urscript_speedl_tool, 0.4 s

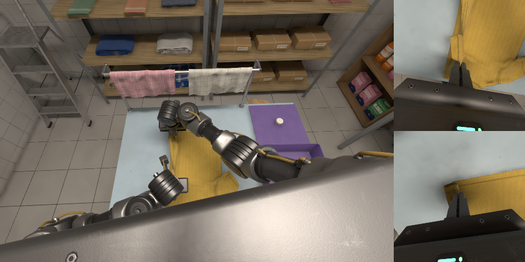R -103 740 422, 0 98 18, 100 0 4, 2. L -85 695 164, -1 97 26, 100 0 4, 4. Base. Head -12 60. Camera 787, 0 87 50, 100 0 0

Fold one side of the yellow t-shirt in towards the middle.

speedl(in_tool([0.000, 0.024, 0.012, 0.00, 0.00, 0.00]), a=5) # right
rq_move(247) # right
speedl(in_tool([-0.013, 0.072, 0.046, 0.00, -0.10, -0.01]), a=5) # left
rq_move(252) # left
set_base([0.000, 0.000, 0.000])
set_head([0.00, 0.00])
